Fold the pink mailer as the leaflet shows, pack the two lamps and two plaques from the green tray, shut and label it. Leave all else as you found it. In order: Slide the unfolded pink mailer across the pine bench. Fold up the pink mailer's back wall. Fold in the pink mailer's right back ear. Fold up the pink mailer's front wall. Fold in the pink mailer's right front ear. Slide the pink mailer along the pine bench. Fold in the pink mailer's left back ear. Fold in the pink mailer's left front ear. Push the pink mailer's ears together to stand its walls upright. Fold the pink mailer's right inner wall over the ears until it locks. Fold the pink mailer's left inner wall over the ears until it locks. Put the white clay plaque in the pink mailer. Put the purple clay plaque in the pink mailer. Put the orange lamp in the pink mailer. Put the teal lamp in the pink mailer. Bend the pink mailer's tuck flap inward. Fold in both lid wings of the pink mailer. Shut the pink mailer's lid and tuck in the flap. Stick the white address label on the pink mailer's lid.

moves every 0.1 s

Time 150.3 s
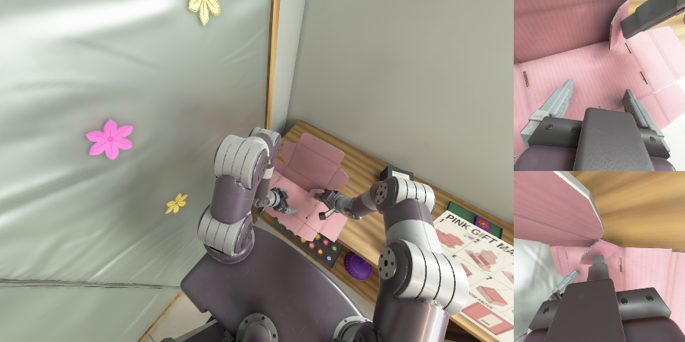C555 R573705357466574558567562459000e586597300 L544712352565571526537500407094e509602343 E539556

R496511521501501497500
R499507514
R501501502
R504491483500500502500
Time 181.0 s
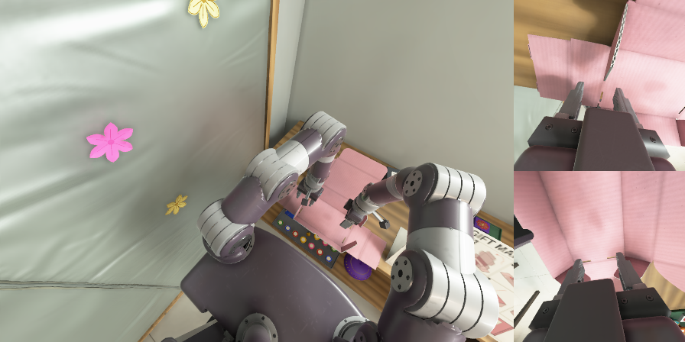C556 R600694324500600500561500579073e587575293 L560709351499600500579501439056e544585336 E539556

R528484488497500502520 L500508500500500499500
R530498486497500502500 L500500500
R527508486497500502500
R517513491
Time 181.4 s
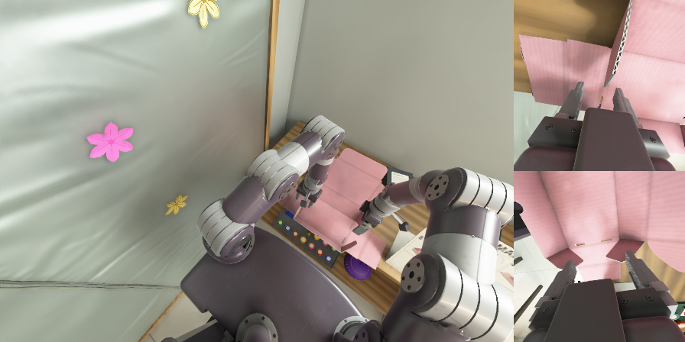C556 R612692319496600496561506579093e596575290 L560711352500600500579500439056e544587336 E539556

R505512496
R495508494499500500500
R490504490498500501500
R488504487496500503500
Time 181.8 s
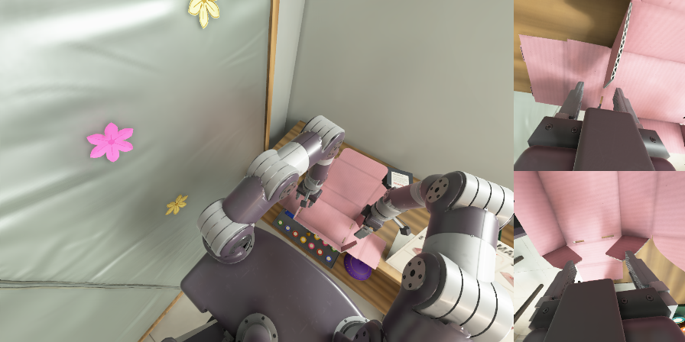C556 R613695317496600495561506579093e597577290 L560711352500600500579500439056e544587337 E539556

R489504487495500504500
R489504487493500506500
R489505487492499507500
R493506491497499503500
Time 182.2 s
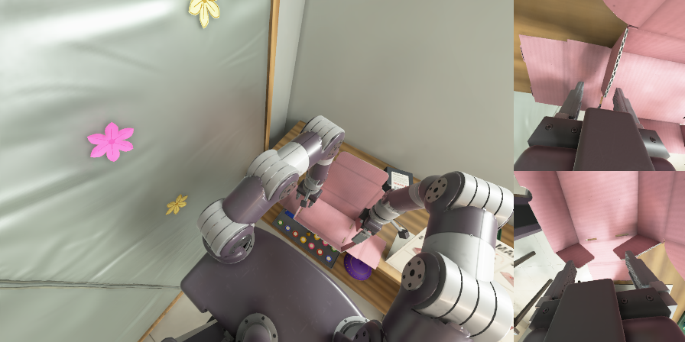C556 R609695312491599488561515578093e598578290 L560711352500600500579500439056e544587337 E539556

R498506496504500497500
R500506498507500495500
R501504499507500495500
R500502499504500497500
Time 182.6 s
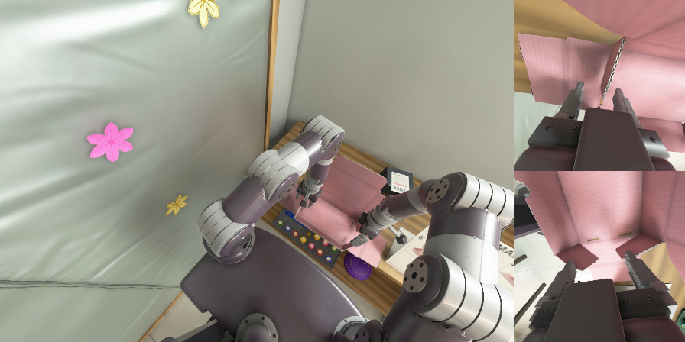C556 R608697310496600495561506579093e597576289 L560711352500600500579500439056e544587337 E539556

R498502499501500499495
R497503501 L500500500
R496503503499501500482 L500501500
R495504505500501500500 L499501499
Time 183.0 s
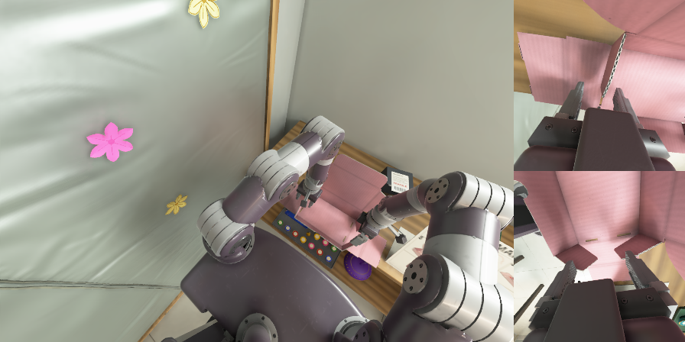C556 R608697311496600495561506579093e596576290 L560712352500600500579500439056e544588337 E539556

R495505506501500499468 L499501499
R494506506502500499500 L499502500
R494506506502500499487 L500502500
R494508504502501499500 L499502499
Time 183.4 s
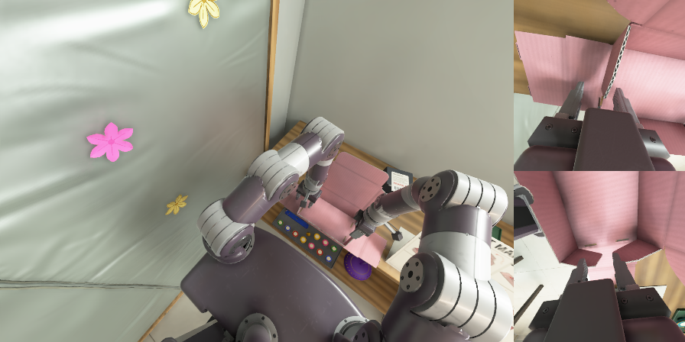C556 R607698313497600495561505579048e594578291 L560713352500600500579500439056e544589337 E539556

R496507503503501499488 L499501499
R497508501 L499501499
R499506501502500499488 L500501500
R499506500502500499500 L500502500
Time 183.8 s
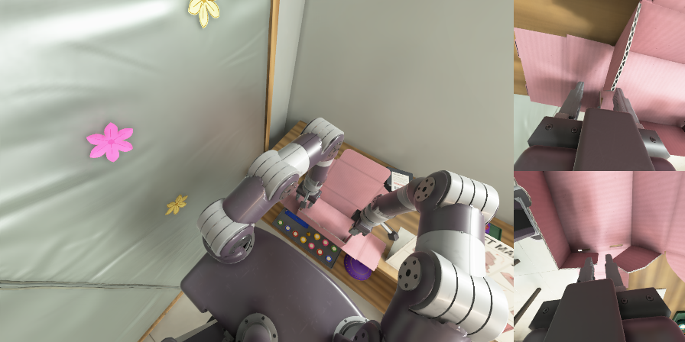C556 R606701315498600498561503579024e594580292 L560713352500600500579500439056e544589337 E539556

R500505501502500499493 L500502499500500500476
R500503500501500499500 L501501498
L503500497500500500470
L503500496
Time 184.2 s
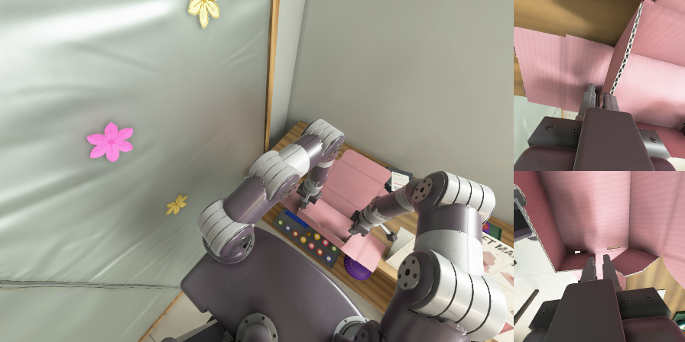C556 R606702315500600500561501579016e594581292 L561714351500600500579500439015e545590336 E539556

L503501497
L502501498
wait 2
L499500499500500500485
hold
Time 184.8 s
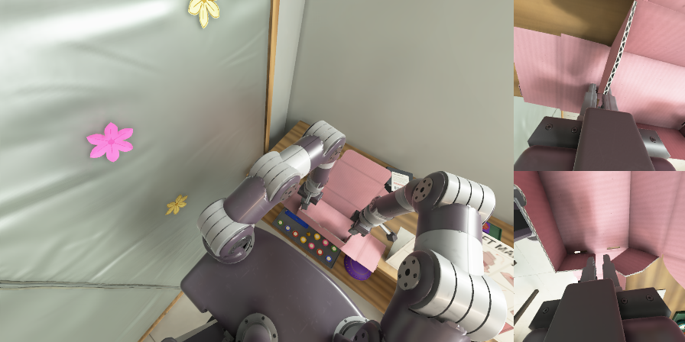C556 R606702315500600500561500579016e594581292 L562715350500600500579500439015e545591336 E539556

hold
hold
hold
hold
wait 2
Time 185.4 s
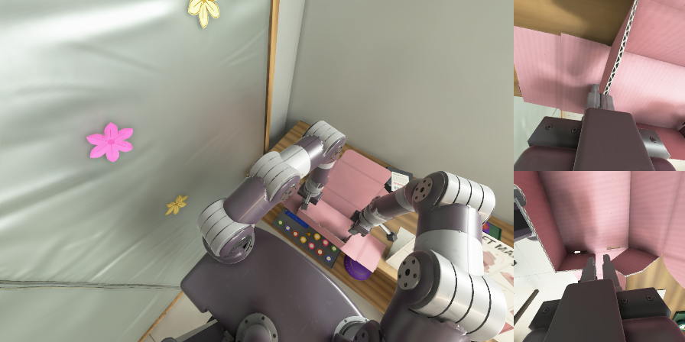C556 R606702315500600500561500579016e594581292 L562715350500600500579500439006e545591336 E539556

R501494499501502500508 L500500499
R502483497502505501500 L500502499
R504476494503508502476 L499505499
R507478491504512503500 L499507500
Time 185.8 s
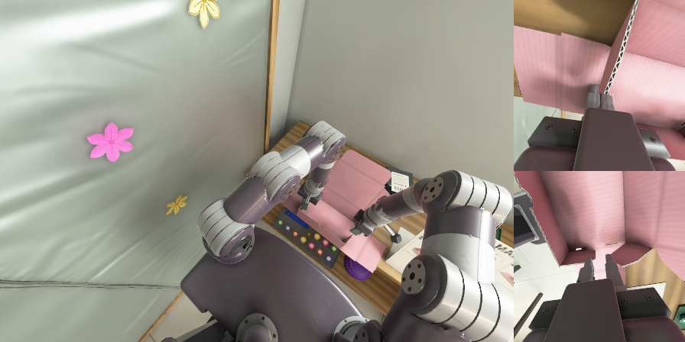C556 R607696314498600503566499575016e595575289 L562715351500600500579500439006e546591336 E539556

R507486493504511502500 L499508500
R504494497502506501500
R501498500
hold
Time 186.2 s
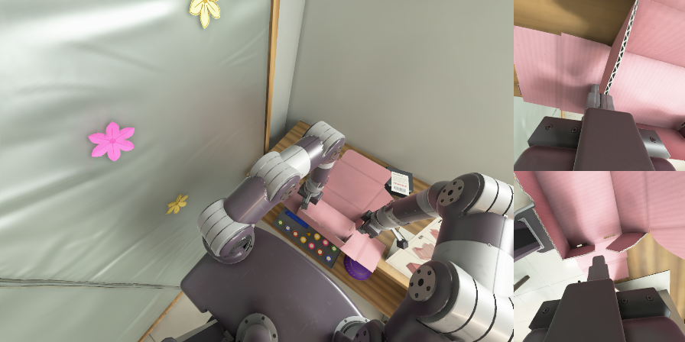C555 R609693313497600507574498567000e597572286 L562715351500600500579500439006e546591337 E539556

hold
hold
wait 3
R499500501
hold
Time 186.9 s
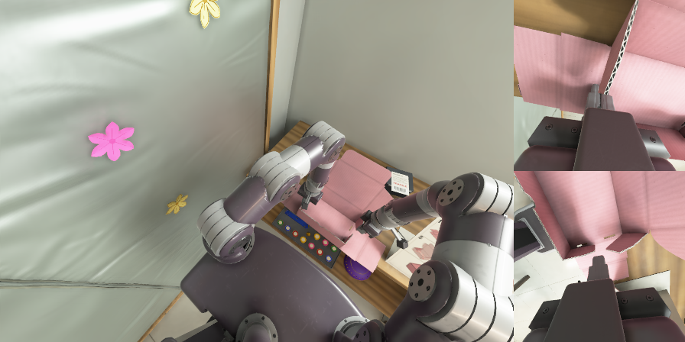C555 R609693313496600506574498567000e597572286 L562715351500600500579500439006e546591337 E539556

hold
hold
R501500503500498498531
R501501507501496495540
R501501508501495494540
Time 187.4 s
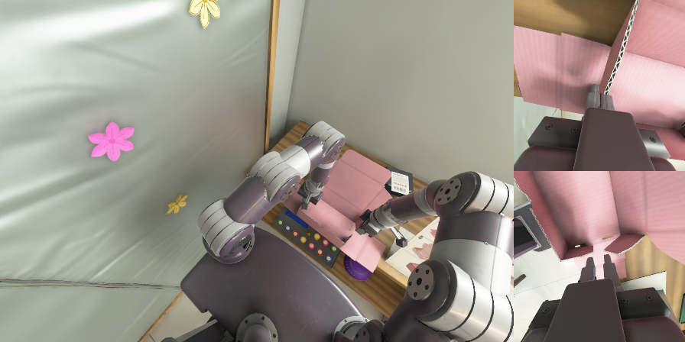C555 R610693314499600507572496569019e596572287 L562715351500600500579500439006e546591337 E539556

R501501508501495494540 L499507499
R502501507501495494540 L500504499
R501502507501495495521 L500500499
R500505505501497497500
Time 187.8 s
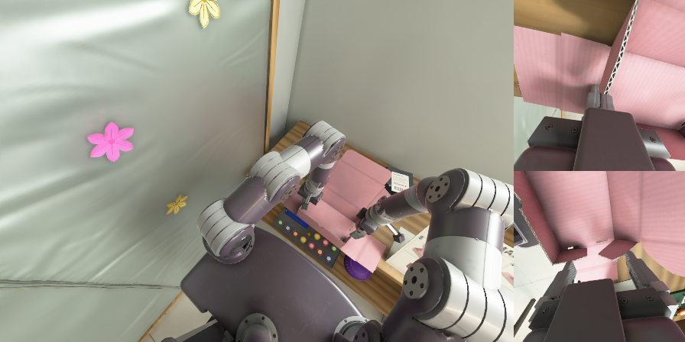C556 R610694317507599508566489574094e593573289 L562715351500600500579500439006e546591336 E539556

R499508501
R499510498499500501500
R499509499498500502500 L499499499
R499506499
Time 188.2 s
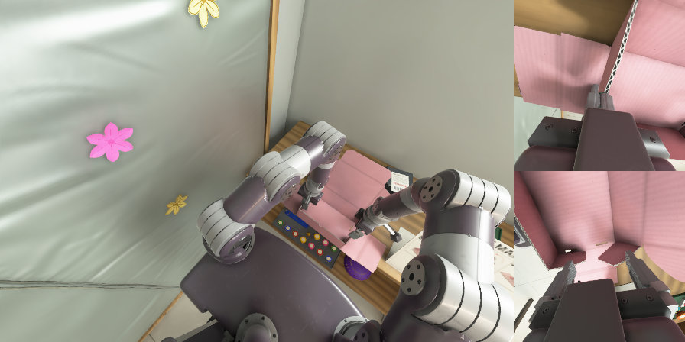C556 R610697318507599508565489575094e594576290 L562715350500600500579500439006e546591336 E539556

L499500499500500500514
L500501501500502500500
L500500503500503500520
R497505497 L500499503500504500500
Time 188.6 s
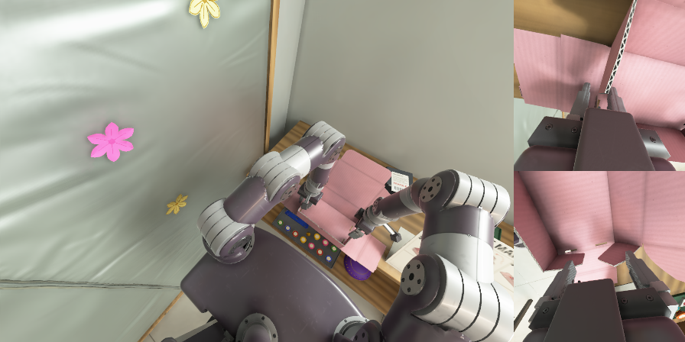C556 R610698318508599509565488575094e594576290 L562715351500600500578500437040e546591336 E539556

R495506495498500502490 L501500502500504500500
R493506494 L500503501
R492507492497500503489 L500506501
R492507492496500503500 L500505500
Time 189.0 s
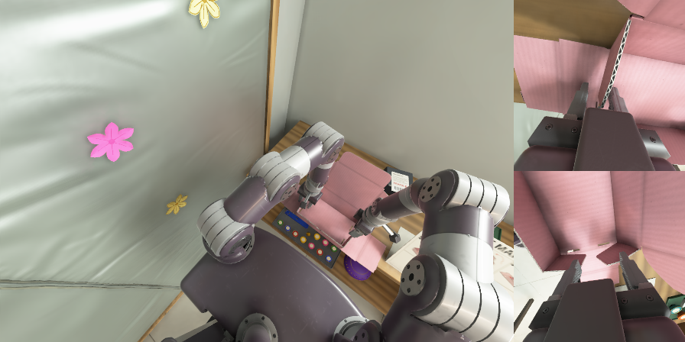C556 R609698317507599508565490575072e594576290 L562716352500600500576500434040e546592337 E539556

R492507493495500504490
R491508493495500505500
R493508494495500505492
R493508493495500505500
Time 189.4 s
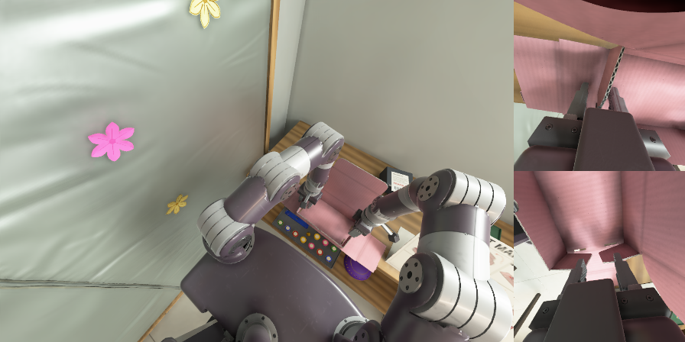C555 R607699316502600502565497576053e594577292 L562716352500600500576500434040e546592337 E539556

R494507494495500505496
hold
hold
hold
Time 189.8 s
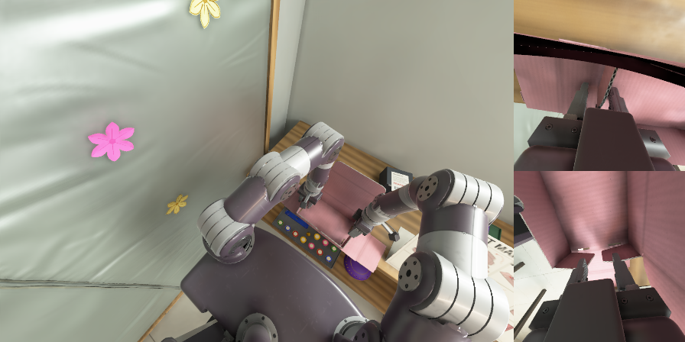C555 R606699315498600498565503576048e595578292 L562716352500600500575500434040e546592337 E539556

R498508498502500499500
R499509498504500497492
R499511498506500495500
R500510499507500494495 L500503500
